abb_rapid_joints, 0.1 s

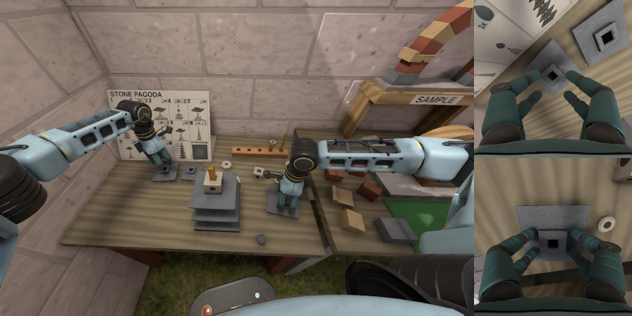R joints 102 70 -119 129 82 -74 86, 363 -249 740, 0 0 -100, 89 -45 0, 52, tips 18 -34 131, 19 34 131, -19 34 131, -19 -35 131. L joints 92 22 -103 55 -82 81 -111, 606 178 777, 0 0 -100, -80 -60 0, 36, tips 19 26 131, 19 -26 131, -19 -26 131, -19 26 131. Torso joints 551. Base. Camera 131 -19 1251, 66 -16 -73, -23 -97 0
T_ROB_R: MoveAbsJ [101.7,69.9,-118.7,129.1,81.8,-73.6,86.0], vmax, fine, tool0;
T_ROB_R: g_MoveTo 52.1;
T_ROB_R: Set_thumb [18.3,-34.3,131.1];
T_ROB_R: Set_index [18.6,34.1,131.2];
T_ROB_R: Set_middle [-18.6,34.0,130.9];
T_ROB_R: Set_ring [-18.6,-34.5,130.6];
T_ROB_L: MoveAbsJ [91.9,22.5,-102.7,55.5,-81.8,81.0,-111.2], vmax, fine, tool0;
T_ROB_L: g_MoveTo 36.1;
T_ROB_L: Set_thumb [18.6,26.3,131.0];
T_ROB_L: Set_index [18.6,-26.0,131.0];
T_ROB_L: Set_middle [-18.6,-26.0,130.9];
T_ROB_L: Set_ring [-18.6,26.0,130.9];
Set_torso [551.2];
Set_base [0.0,0.0,0.0];

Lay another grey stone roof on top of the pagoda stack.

T_ROB_R: MoveAbsJ [101.1,69.8,-119.0,128.9,81.0,-72.9,86.1], vmax, fine, tool0;
T_ROB_R: g_MoveTo 42.6;
T_ROB_R: Set_thumb [18.3,-30.0,131.0];
T_ROB_R: Set_index [18.6,29.5,131.1];
T_ROB_R: Set_middle [-18.6,29.5,130.8];
T_ROB_R: Set_ring [-18.6,-30.0,130.5];
T_ROB_L: g_MoveTo 36.3;
T_ROB_L: Set_thumb [18.6,26.6,131.4];
T_ROB_L: Set_ring [-18.6,26.4,131.0];
